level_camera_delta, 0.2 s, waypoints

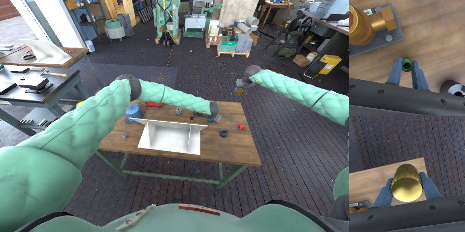R 502 609 780, 12 93 35, 99 -8 -11, 53. L 279 757 602, 23 93 30, 79 0 -61, 21. Head -3 49. Camera 1635, 0 76 65, 100 0 0

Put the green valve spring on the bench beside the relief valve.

R500499500500500500489 L500501500500500500521
